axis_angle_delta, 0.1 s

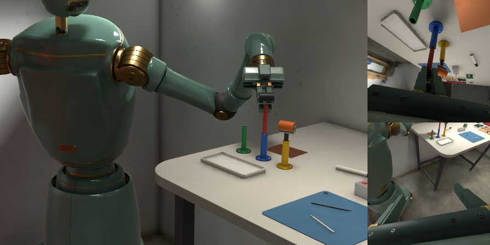R 509 -54 203, -28 76 -58, 84 49 23, 110. L 307 684 145, 69 22 -69, -31 95 0, 11. Camera 1919 952 561, -92 -29 -27, -30 95 1

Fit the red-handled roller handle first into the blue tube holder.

right position: 0.0 0.0 0.0
left position: 0.0 0.0 -1.9; gripper: 0.0
